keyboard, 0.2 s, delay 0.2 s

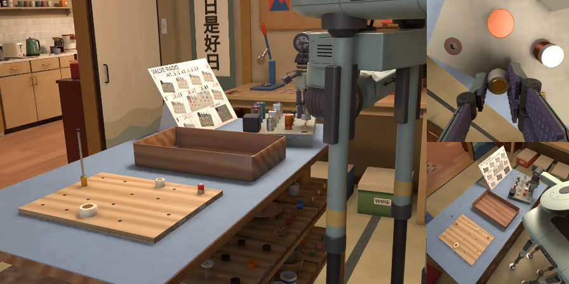R 306 341 1652, 0 100 0, -28 0 96, 24. Base. Camera 439, -1 25 97, 100 4 0

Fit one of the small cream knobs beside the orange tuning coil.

> f7 x24
